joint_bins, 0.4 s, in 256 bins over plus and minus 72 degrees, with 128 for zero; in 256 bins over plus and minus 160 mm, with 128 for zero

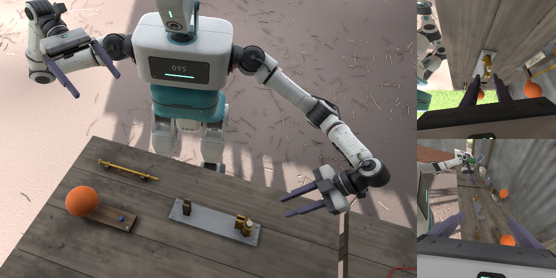R joints 33 66 37 137 -57 90 4, 299 -214 397, 53 70 -48, 83 -54 14, 128. L joints 51 60 -21 68 -75 102 -71, 510 391 176, 18 -70 -70, 97 25 0, 39. Torso joints 337. Base. Camera 862 163 972, -58 -4 -81, -12 99 4

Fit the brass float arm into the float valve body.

127 131 94 117 122 123 99 255 128 128 128 128 128 128 128 77 128 128 128 128
